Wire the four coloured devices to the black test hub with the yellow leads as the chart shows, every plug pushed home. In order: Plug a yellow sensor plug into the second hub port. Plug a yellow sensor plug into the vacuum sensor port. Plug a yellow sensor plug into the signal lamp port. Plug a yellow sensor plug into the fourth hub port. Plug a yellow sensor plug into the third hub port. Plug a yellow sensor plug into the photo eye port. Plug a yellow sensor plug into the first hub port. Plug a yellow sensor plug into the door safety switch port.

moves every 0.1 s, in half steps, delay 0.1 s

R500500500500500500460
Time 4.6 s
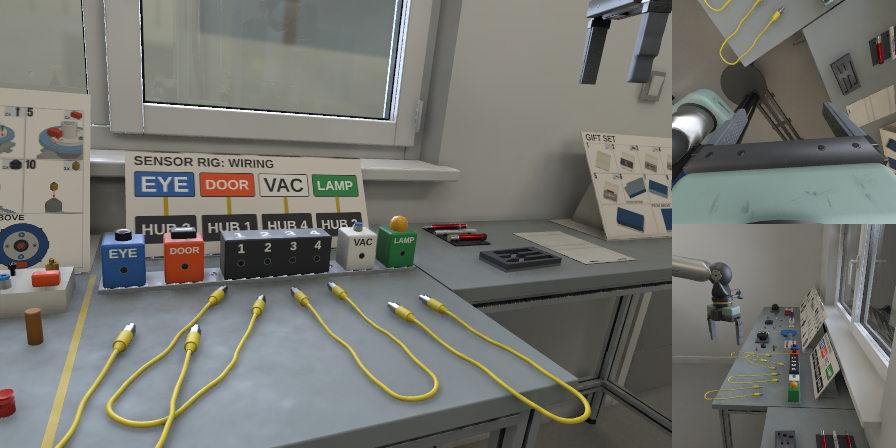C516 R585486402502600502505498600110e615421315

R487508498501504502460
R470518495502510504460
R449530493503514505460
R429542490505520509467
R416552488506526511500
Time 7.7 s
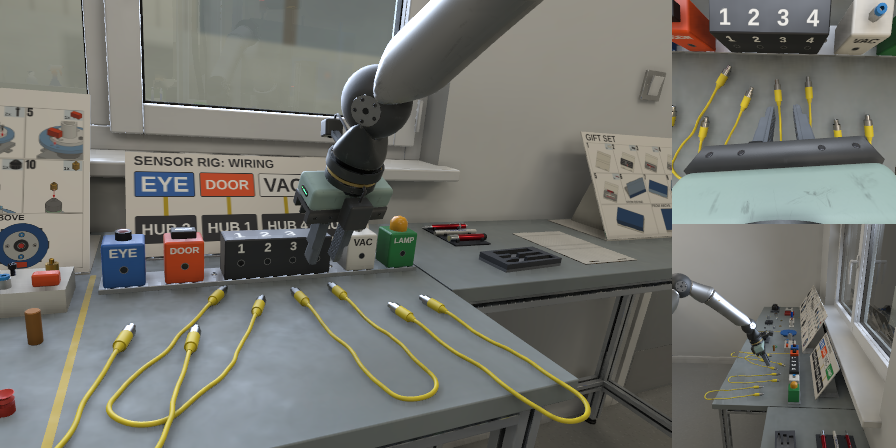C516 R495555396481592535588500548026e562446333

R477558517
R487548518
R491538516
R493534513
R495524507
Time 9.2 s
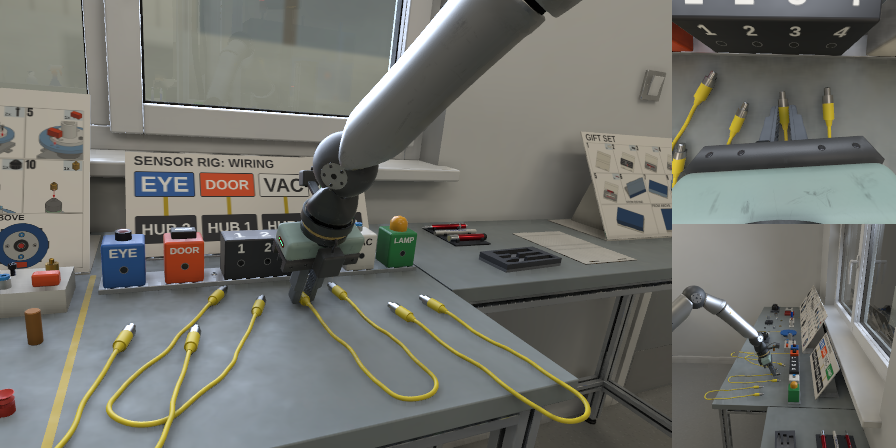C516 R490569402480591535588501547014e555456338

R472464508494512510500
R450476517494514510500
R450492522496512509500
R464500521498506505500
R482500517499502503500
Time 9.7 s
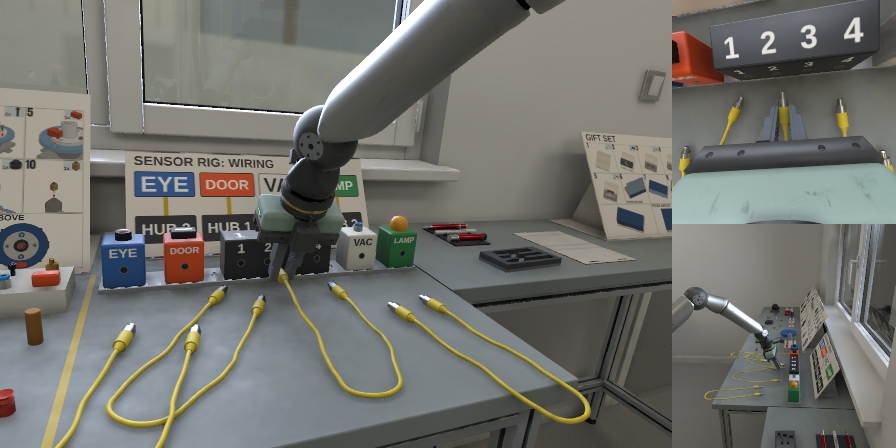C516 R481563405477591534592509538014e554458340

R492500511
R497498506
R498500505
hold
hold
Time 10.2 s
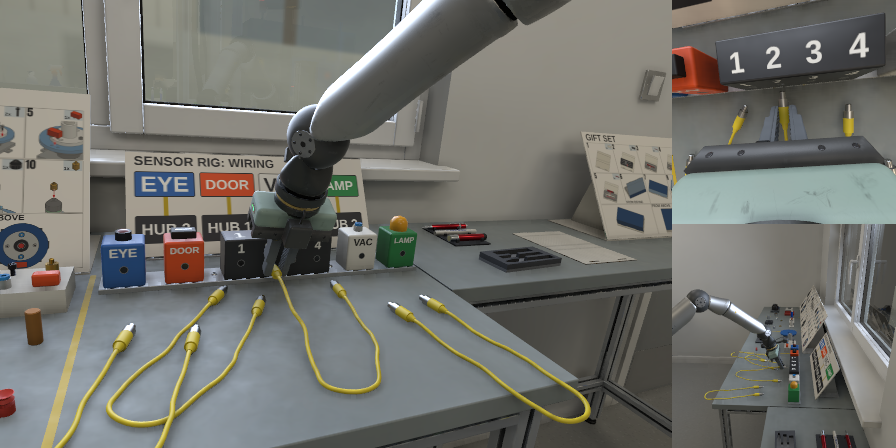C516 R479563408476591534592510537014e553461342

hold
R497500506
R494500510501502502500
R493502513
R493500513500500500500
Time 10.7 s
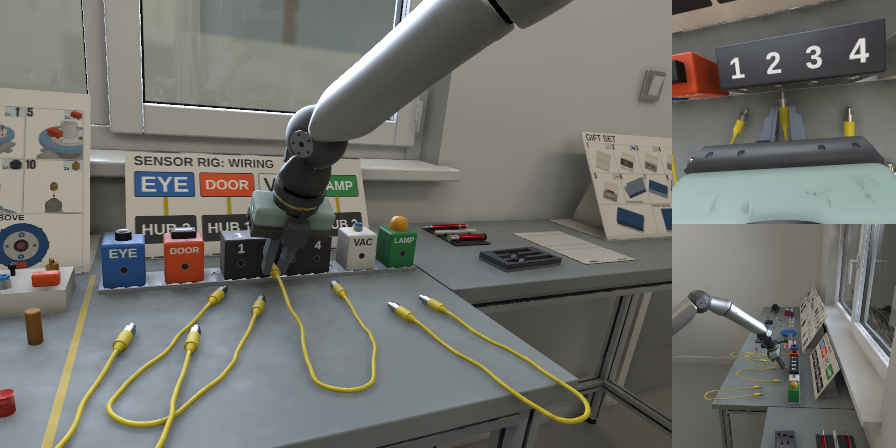C516 R478563410476591534593511536014e553462343

R495500516
R494502519
R492502523
R491502525
R492502523
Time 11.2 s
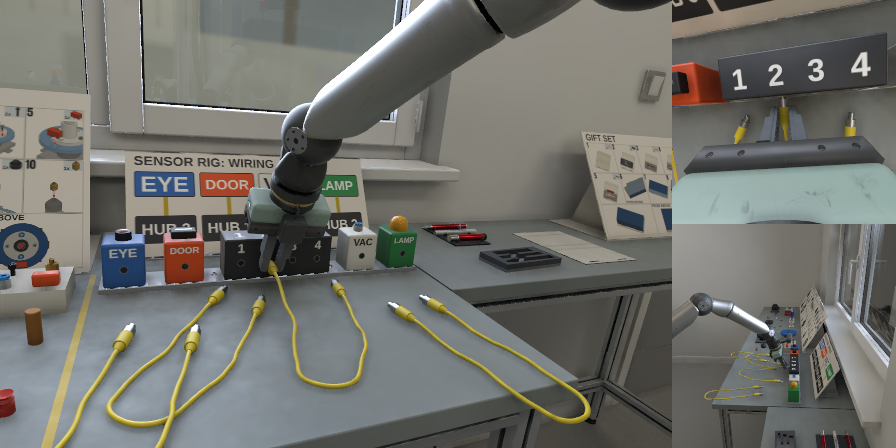C516 R477563413477591533593510537014e552464345

hold
R497502511
R500502504
R501502502
R502502499
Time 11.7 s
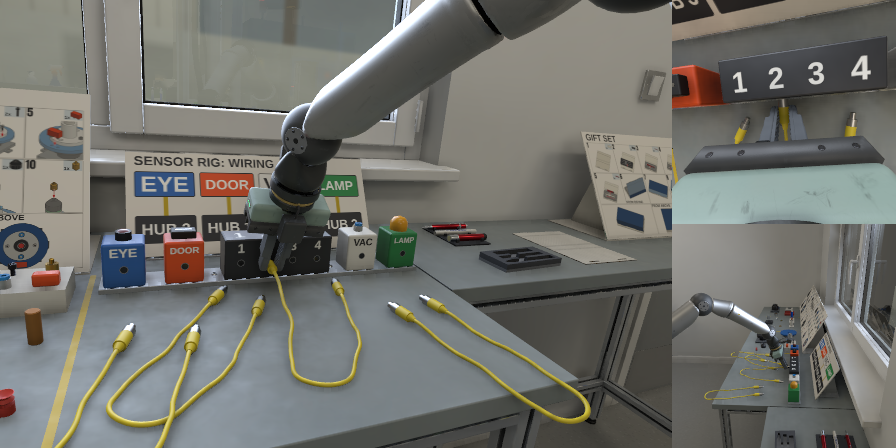C516 R477563413476591534592511537014e553464345

hold
hold
R502502499500500500513
hold
hold
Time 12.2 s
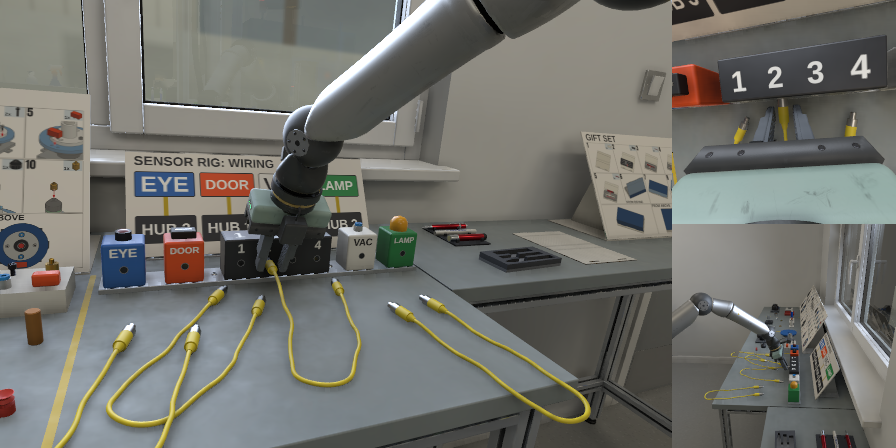C516 R477564413476591534592511537027e553464345

hold
R501486497
R503464494
R524458490
R558470485501496497500
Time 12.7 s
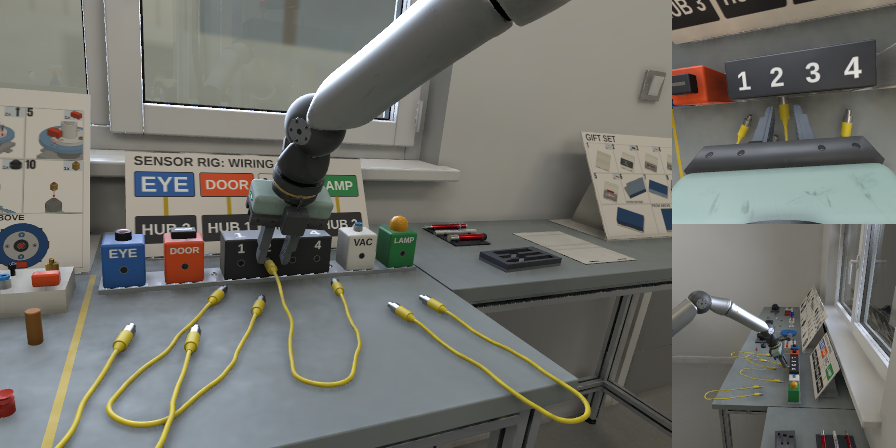C516 R479558411476591534592511537027e555459343

R589484484502494495500
R604496483502492495500
R610502482502492495500e562446497
R610504482500492496500e562450497
R610504482500492496500e560456493
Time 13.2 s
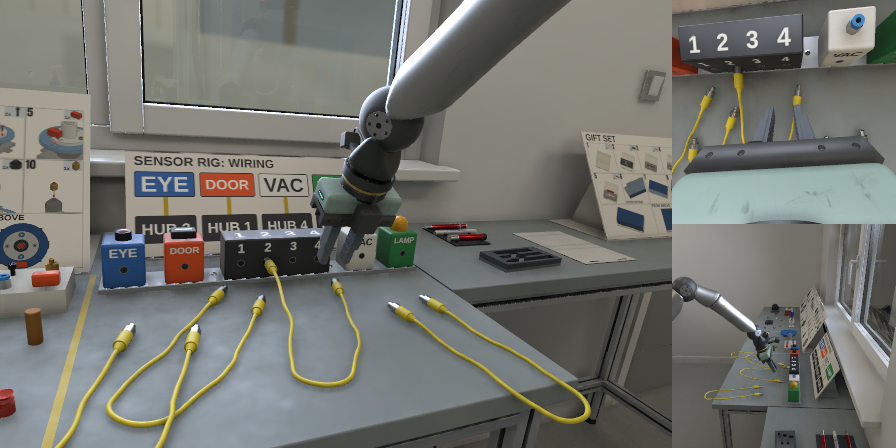C516 R507556406477591534590506544027e571443340

R610504482501492493500
R609502483501492493500
R609502483502492495500
R598504484500494496500
R579504487500494496500
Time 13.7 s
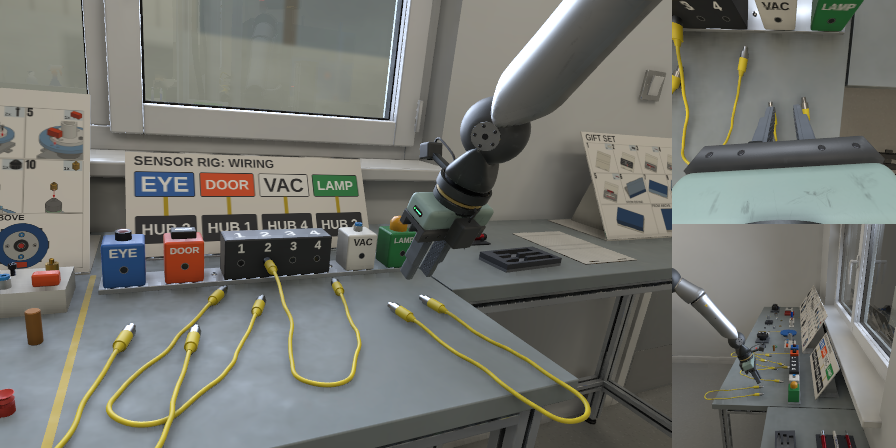C516 R534557401479592534587502550027e583435337

R553504492
R525504496
R505504502
hold
hold
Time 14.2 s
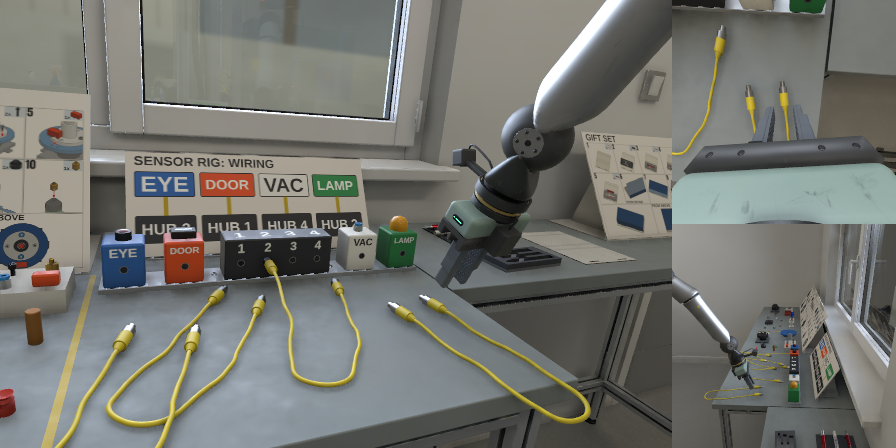C516 R544558399480592533586500552027e590432337

hold
R496516505500498500500
R494532510500496500500
R491540514500496500500
R491538514500496500500
R491536514
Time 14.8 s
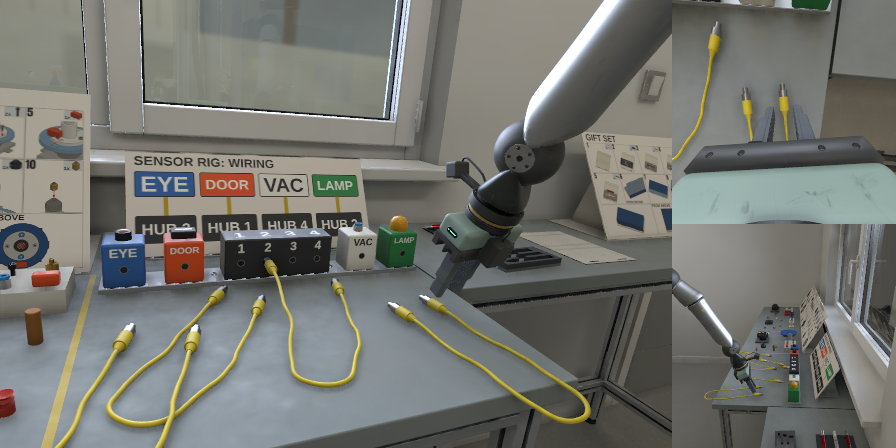C516 R542565402479592533584500554027e586437343

R492530511
R496520505
R497510504
hold
hold
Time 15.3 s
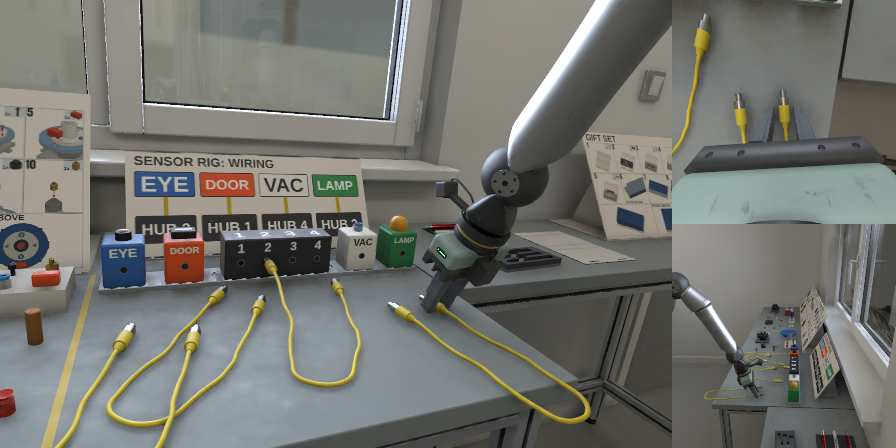C516 R541570404479592532584500554027e582440346

hold
R500500500500500500474
hold
hold
hold
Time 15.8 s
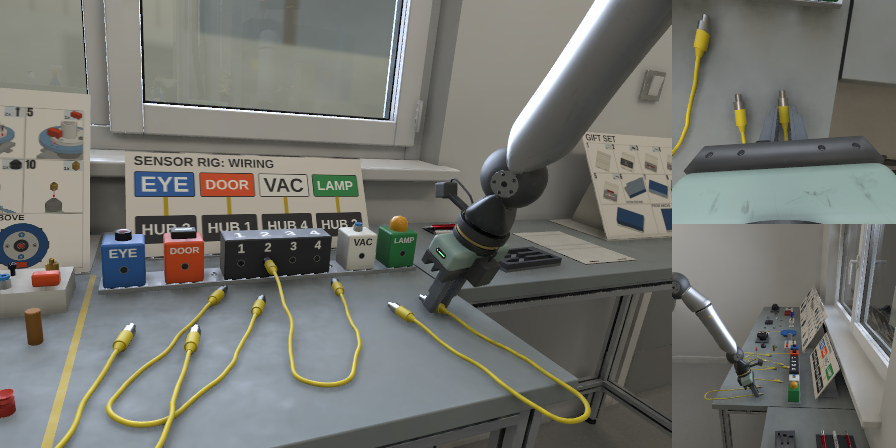C516 R541570404479592532584500554014e582440346

R498490501500502500500
R496474505500506500500
R484464513499508503500
R466466525497510504500
R450478538497512504500
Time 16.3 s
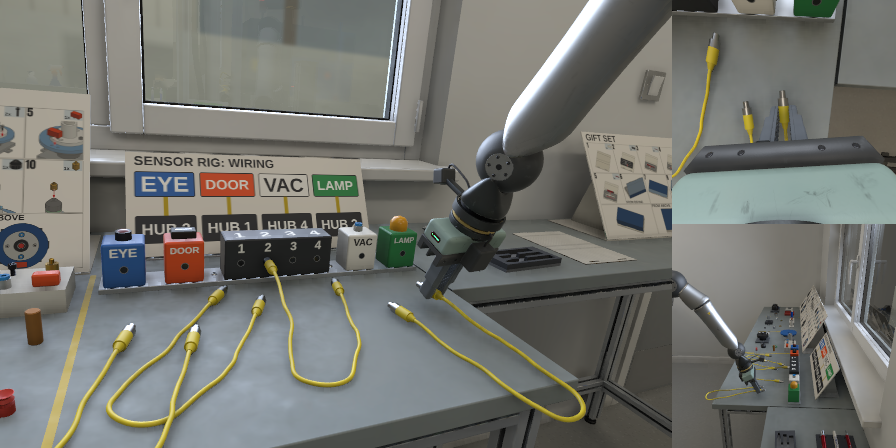C516 R538565406479592533586502550014e584438344

R439492544497514504500
R436500545497514504500
R438504545500514504500
R448504539500512504500
R465500532
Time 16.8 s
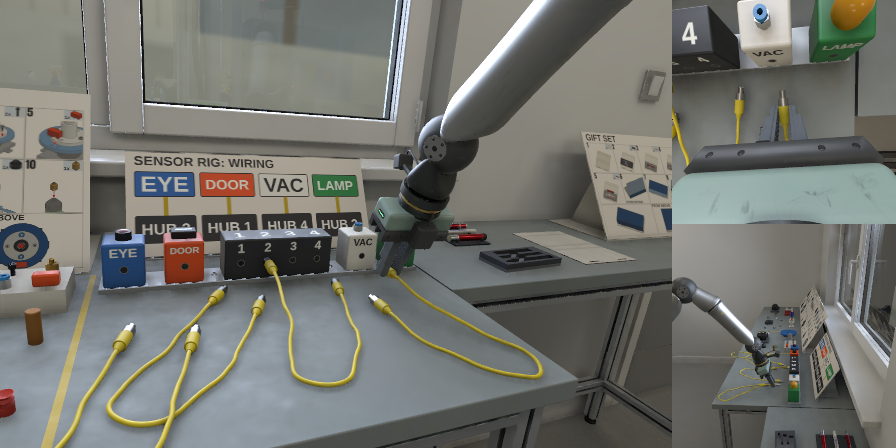C516 R521564419480592534592506538014e574447349

R481498524500502500500e496514518
R490500515
R496500509
R498500505
hold
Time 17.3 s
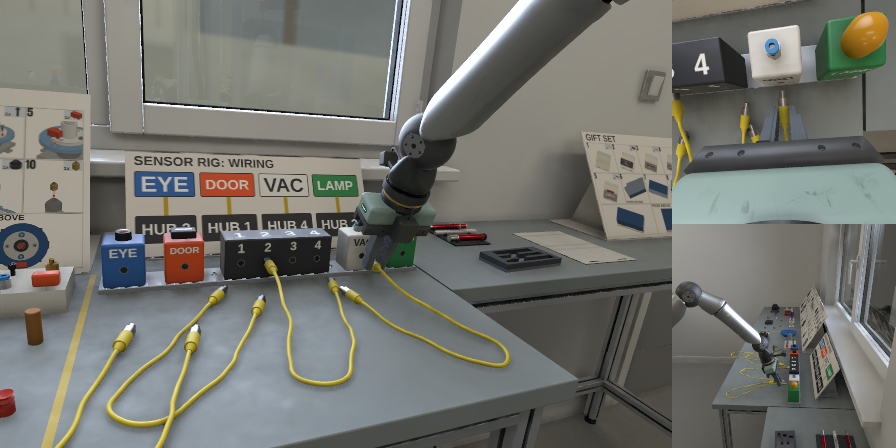C516 R518563423481592534593506537014e574449352

hold
R500500500
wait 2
R496502505501500502500
R494502510
R495502512
R495500512
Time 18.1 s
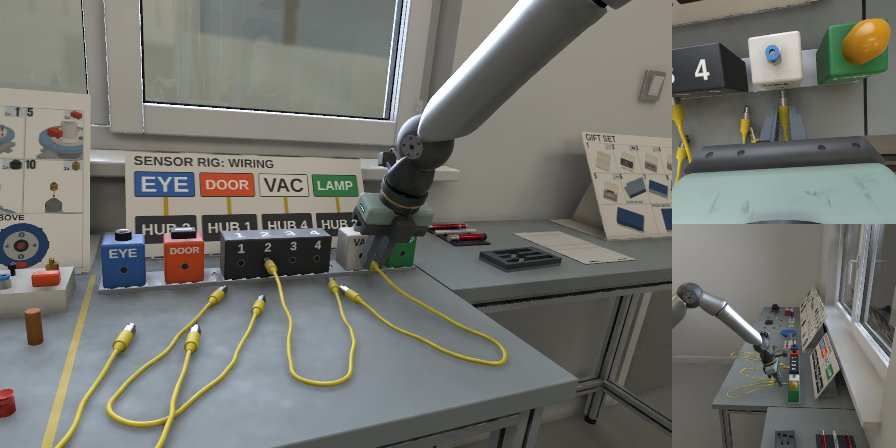C516 R517564425480592534593506537014e573450353

R494500514
R492498520
R491502525
R491502525
R492502523
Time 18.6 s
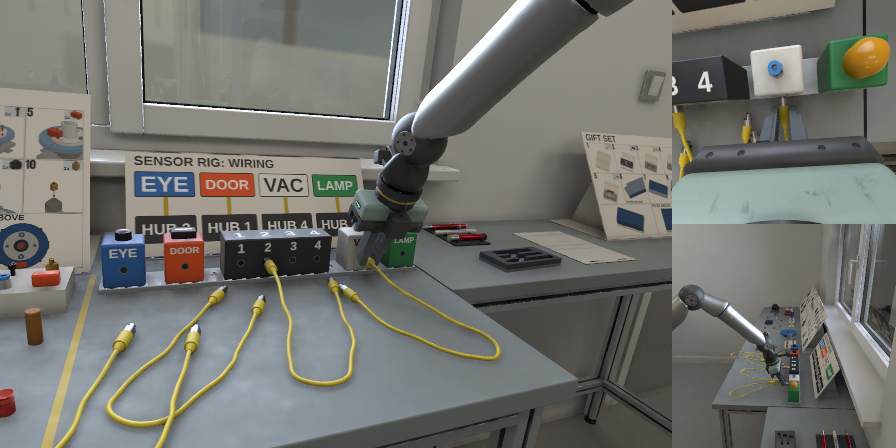C516 R516563428481592533593506537014e573453356

hold
R497502511
R500502504
R501502502
R502502499
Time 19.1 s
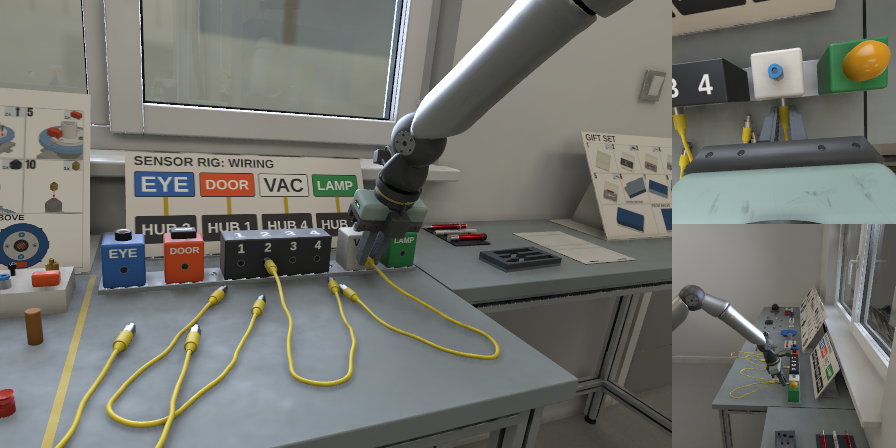C516 R516563428480592534593507537014e573452355

hold
hold
R502502499500502500512
hold
hold
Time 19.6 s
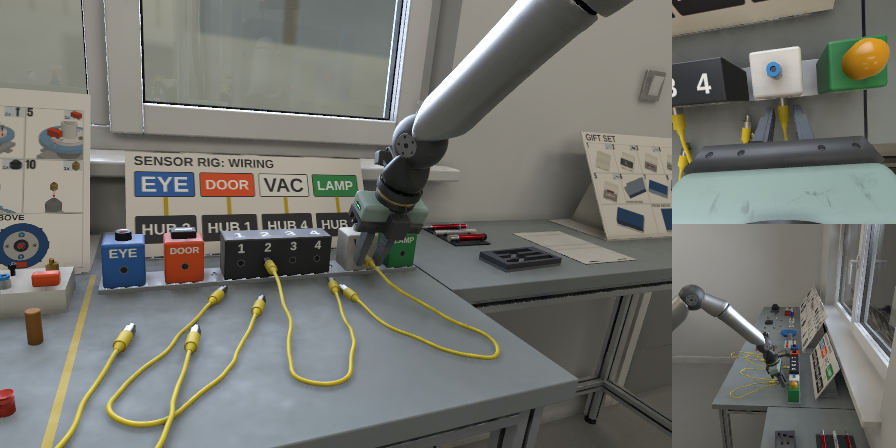C516 R516564428480592534593507536026e573452355

hold
R501488497
R503466494
R495458478501504497500
R477470453501512497500
R460488429502518495500
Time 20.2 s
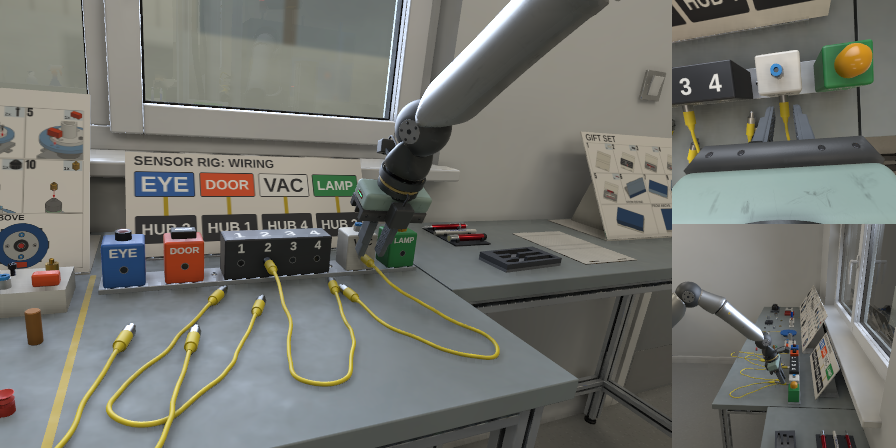C516 R515557424482592535594506534026e572448348

R455498420502522492500
R457504423501522493500
R464504437502520495500
R476504459501512497500
R487506480
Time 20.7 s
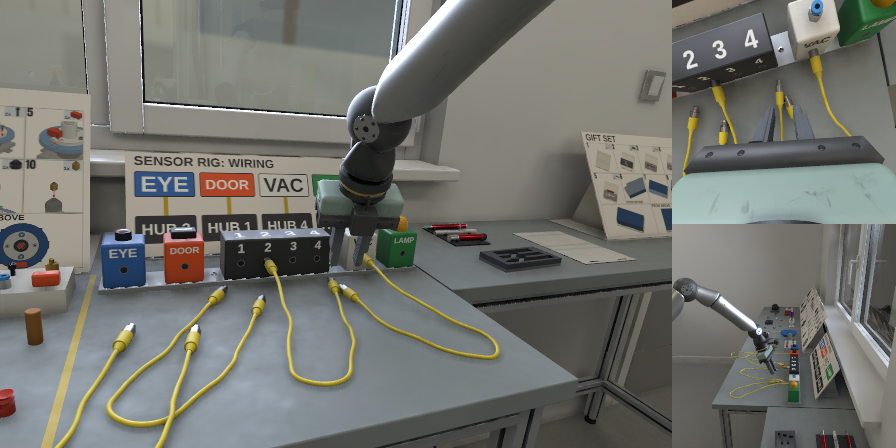C516 R504557405493592539599501516026e559448332

R498504496499502498500
R500502500
hold
hold
hold
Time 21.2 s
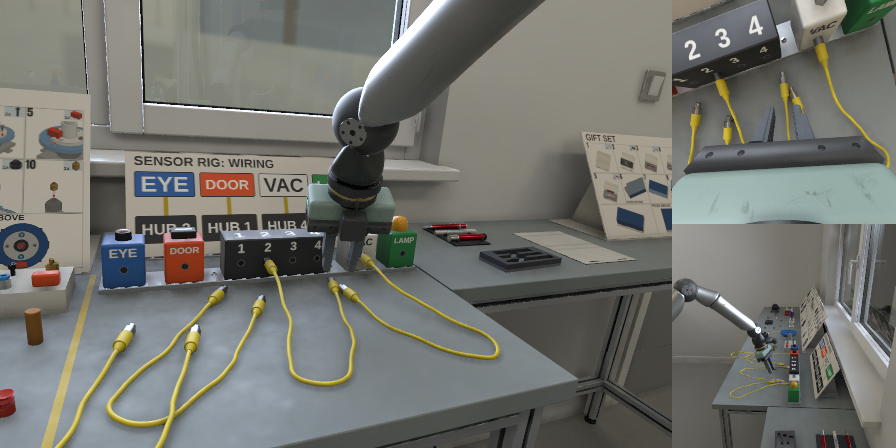C516 R503558404495592538599500515026e558449331

R498512488500498500508
R498526474
R498536474
R497540481
R498538496
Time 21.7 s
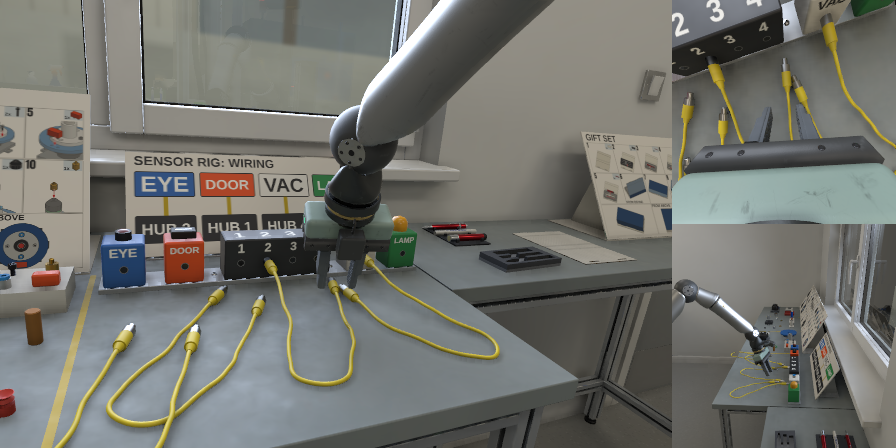C516 R502564400494592538599500516034e556450330

R497532506
R498522510
R500512504
R506504506501498502500
R511500512
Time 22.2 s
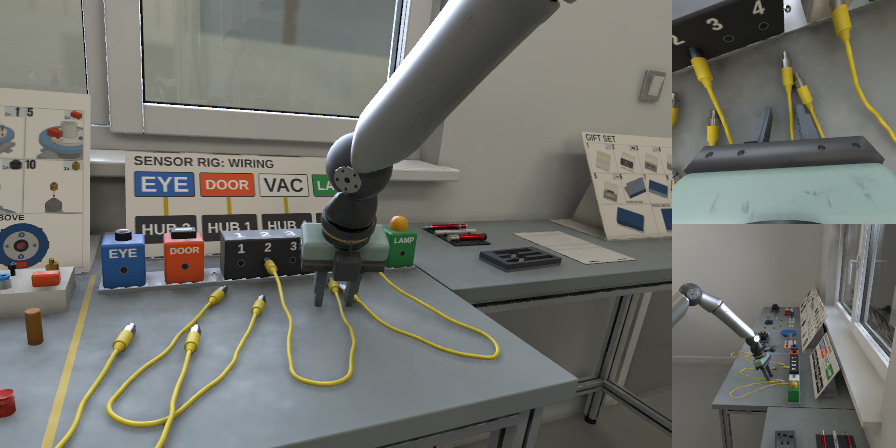C516 R502570401494592538599500516034e553455331

R515498519500500500500
R515500524
R506502528
R495502534
R489504535
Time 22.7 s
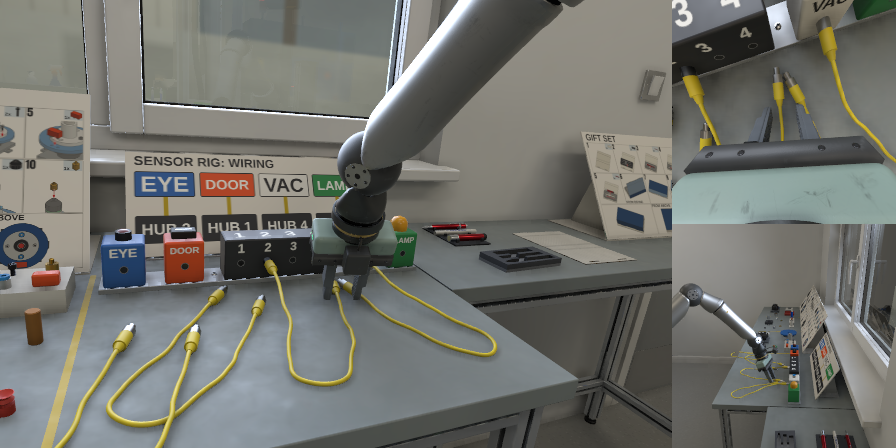C516 R505570406494592539599499516034e554455334

R498502501
hold
hold
hold
hold
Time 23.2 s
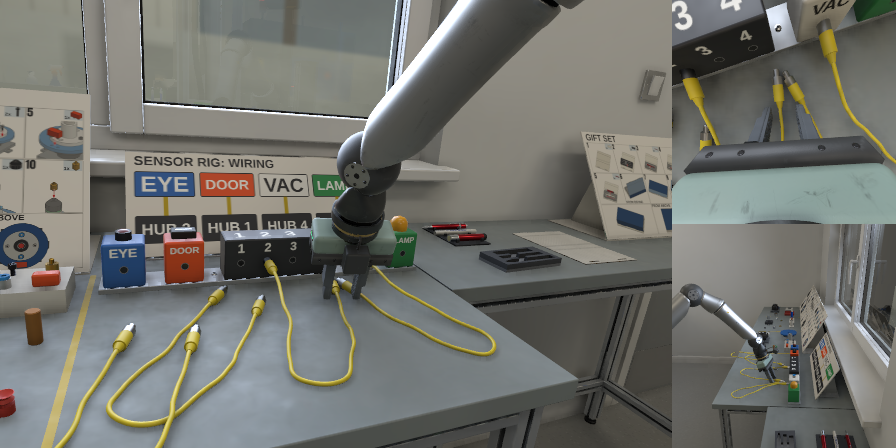C516 R505570406494592538599500516034e554455335

R491500505500500500492
R484502508
R485504510
R490502510
R486500508
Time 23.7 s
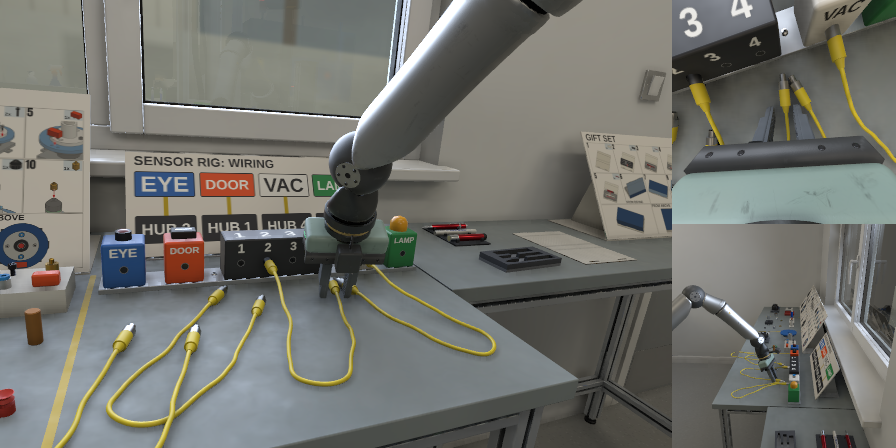C516 R502570408494592538599500516026e553457336

R483500502
R484500500
R487500500
R496500502
R505500502
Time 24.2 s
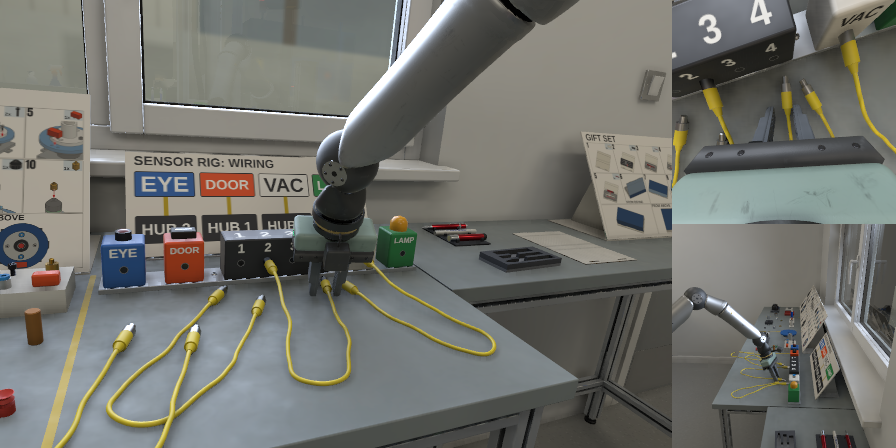C516 R498570409494592538599500516026e552459337

hold
hold
hold
R501500506
R500500513
R499500519
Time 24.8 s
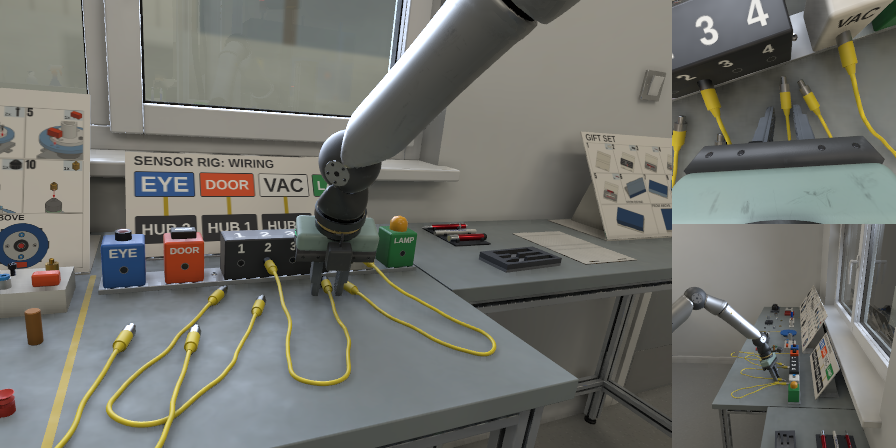C516 R499570409494592539599500516026e552459337

R495500521
R493500517
R495500512
R498500505
R499500503
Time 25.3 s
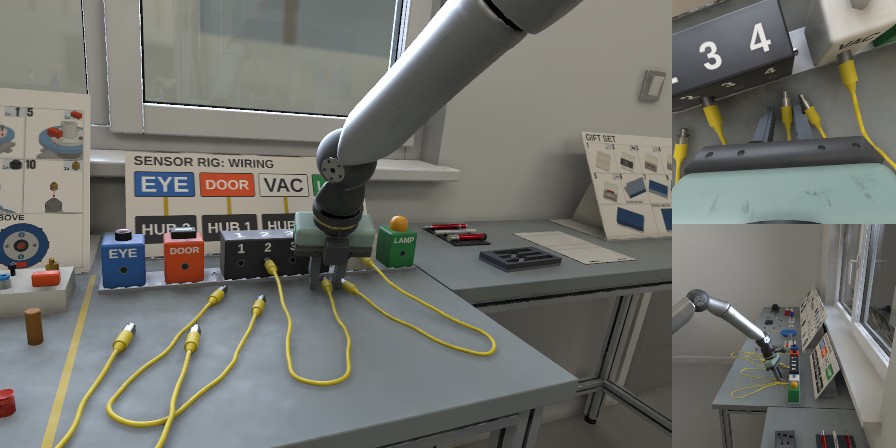C516 R499570414494592538599500516026e552461340

hold
hold
R500500500500500500474
hold
hold
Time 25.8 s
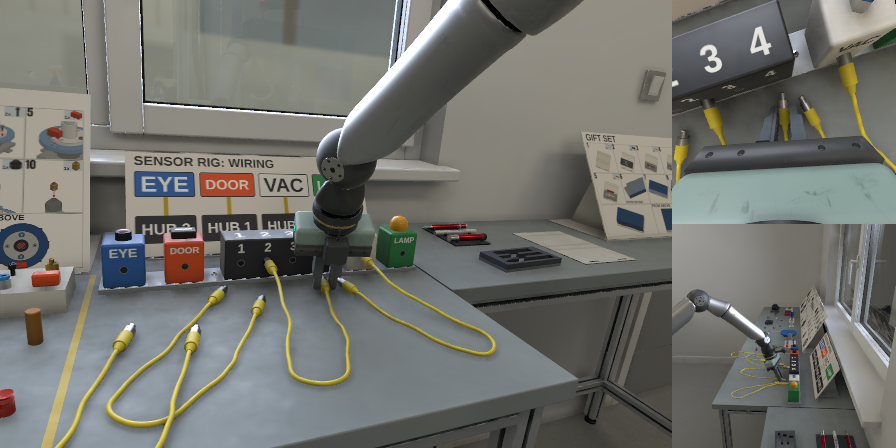C516 R498570415494592538599500516014e552461340

hold
R502490499
R504470498500496500500
R508452498500494500500
R516440500498492501500
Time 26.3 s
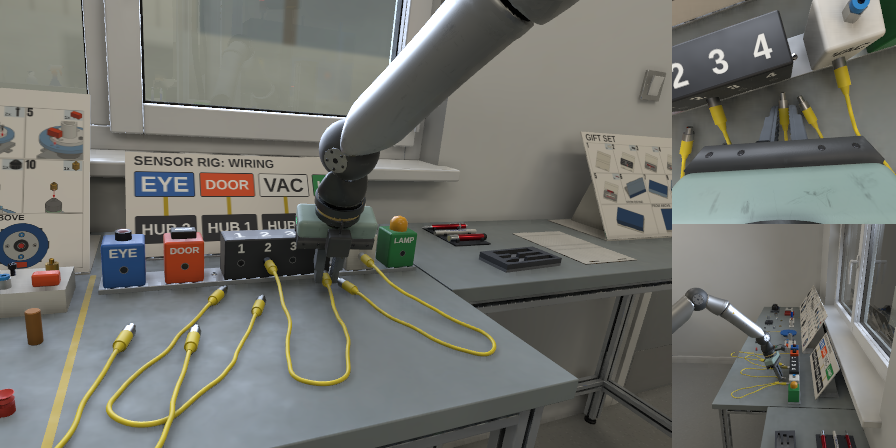C516 R499566414493592539598500518014e553459340

R536450508498492501500
R565470520499490503500
R583490528499488503500
R592496533499488503500
R592500533498488501500
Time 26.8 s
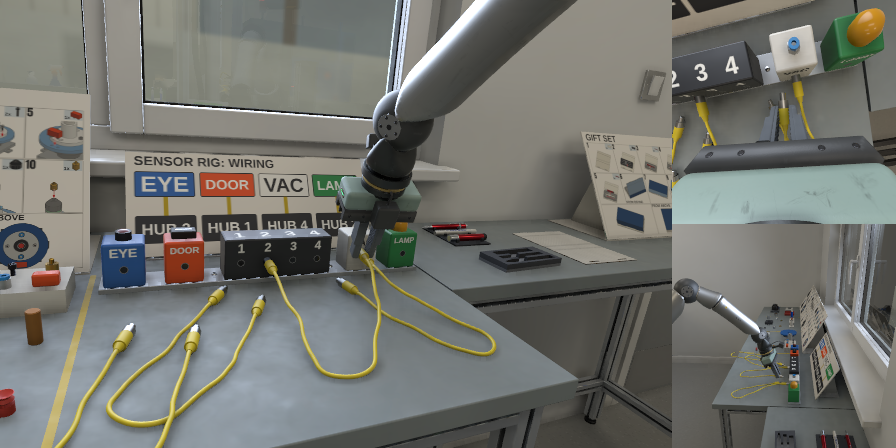C516 R517557420487592537596502528014e570446343

R592500533498488501500
R584506530498490501500
R571514528498492501500
R548524522
R518528517500498500500
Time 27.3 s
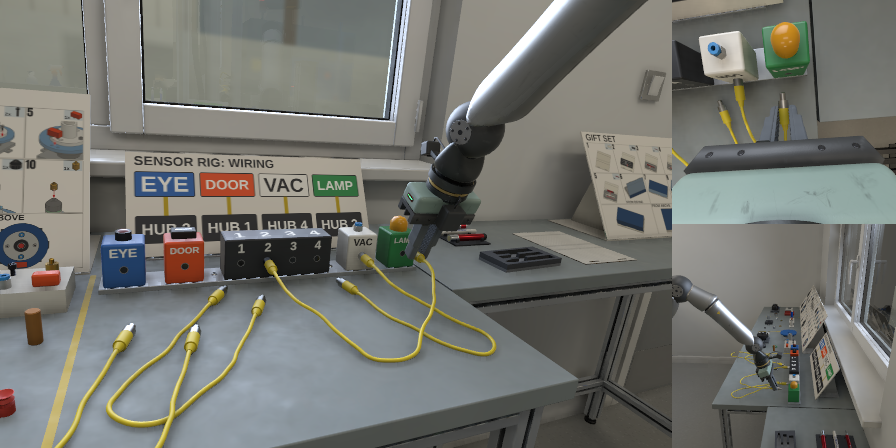C516 R538560427483592535593504536014e584443352

R499524514
R495512512
R496502509
hold
R499500503
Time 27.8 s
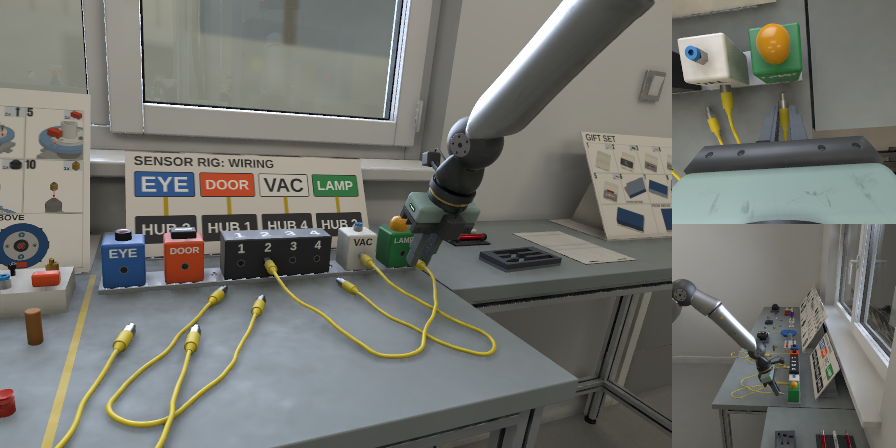C516 R537563430483592535593503537014e583446355

hold
hold
hold
R495500512501500502500
R491500521
R491500521503500501500
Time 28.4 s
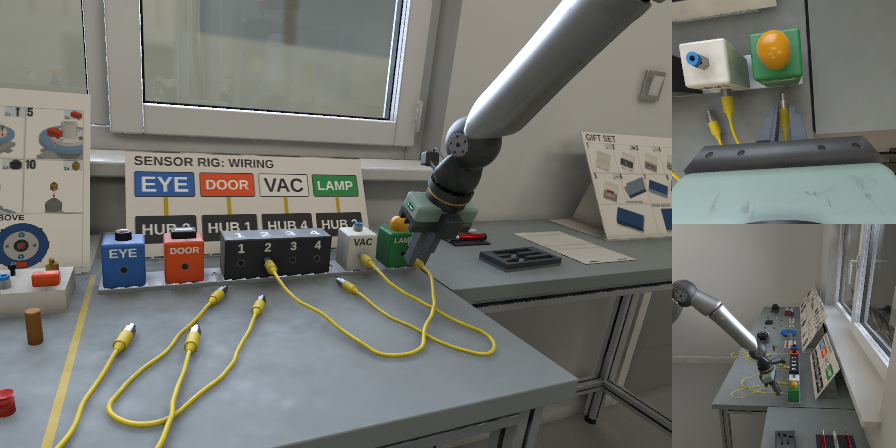C516 R536563432482592535593504537014e583447356

R492500515
R492500515e506508515
R494500519e507510517
R492500523e500512513
R491500525501500502500e498512513
